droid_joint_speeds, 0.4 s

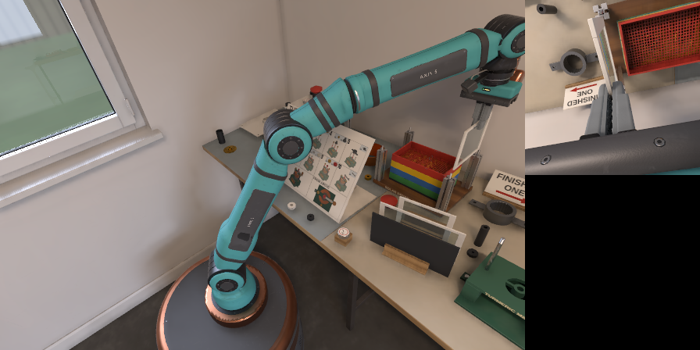R joints 26 24 54 0 102 -31, 790 -358 296, 0 0 -100, -9 100 0, 3. Base. Camera -32 -697 754, 33 73 -60, 85 -51 -15

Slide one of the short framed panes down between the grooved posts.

[0.00, -0.02, 0.13, 0.00, -0.11, 0.00, 0.97, 0.000, 0.000, 0.000]
